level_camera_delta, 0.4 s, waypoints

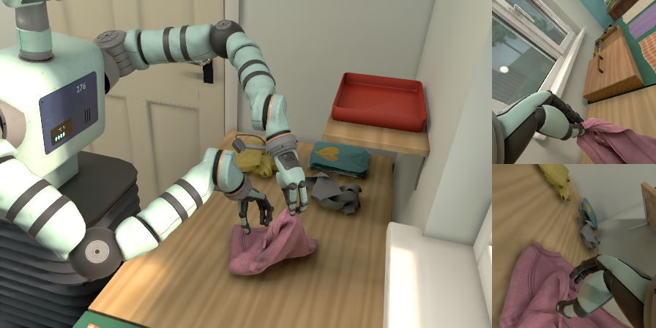R 39 632 763, 14 96 -25, 70 8 71, 42, tips 12 12 104, 18 66 105, 3 66 105. L 107 501 656, 15 98 -12, -38 17 91, 0, tips 11 -31 106, 18 -42 105, 3 -41 106. Base. Camera 723, 1 52 86, 100 -2 0

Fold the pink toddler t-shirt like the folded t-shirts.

R532519520495495499501t500500500i500499500m500500500 L500500501t502484495i499509497m501506497 B500500500
